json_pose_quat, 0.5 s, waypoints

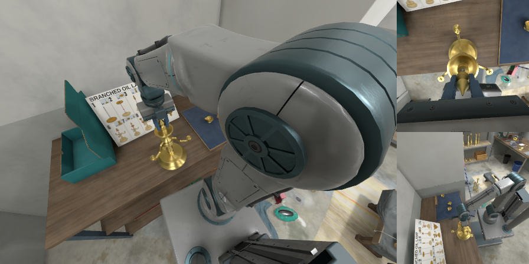R 361 103 284, 0 0 -100, 11 -99 0, 26. Base. Head -25 52. Camera -7 119 679, 56 -26 -79, -42 -91 0
{"arm": {"position": [0.361, 0.103, 0.284], "rotation": [0.001, -0.999, -0.054, -0.002], "gripper": 0.026}, "base": [0.000, 0.000, 0.000], "head": [-0.434, 0.907]}

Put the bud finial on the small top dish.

{"arm": {"position": [0.370, 0.104, 0.277], "rotation": [0.002, -0.999, -0.054, -0.004], "gripper": 0.000}}
